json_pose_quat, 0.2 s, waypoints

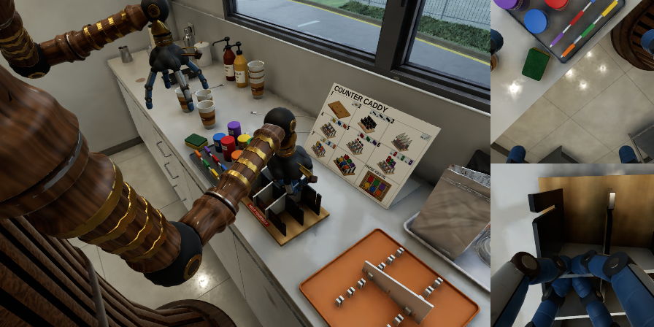R 614 14 960, 21 1 -98, -68 72 -14, 5, tips 0 -12 178, 11 -1 177, -2 13 178, -13 2 178. L 442 465 1182, 0 0 -100, 0 -100 0, 195, tips 0 110 179, 110 0 179, 0 -110 179, -110 0 179. Base. Camera 174 -486 1641, 36 67 -65, 84 -54 -9
{"right": {"position": [0.614, 0.014, 0.960], "rotation": [0.100, -0.371, 0.923, -0.033], "gripper": 0.005, "thumb": [0.000, -0.012, 0.178], "index": [0.011, -0.001, 0.177], "middle": [-0.002, 0.013, 0.178], "ring": [-0.013, 0.002, 0.178]}, "left": {"position": [0.442, 0.465, 1.182], "rotation": [0.001, 1.000, 0.000, -0.001], "gripper": 0.195, "thumb": [0.000, 0.110, 0.179], "index": [0.110, 0.000, 0.179], "middle": [0.000, -0.110, 0.179], "ring": [-0.110, 0.000, 0.179]}, "base": [0.000, 0.000, 0.000]}

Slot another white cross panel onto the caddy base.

{"right": {"position": [0.614, 0.014, 0.962], "gripper": 0.011, "thumb": [0.000, -0.015, 0.177], "index": [0.015, -0.002, 0.177], "middle": [-0.001, 0.016, 0.177], "ring": [-0.016, 0.002, 0.178]}, "left": {"position": [0.443, 0.465, 1.182], "rotation": [0.001, 1.000, 0.000, 0.000]}}
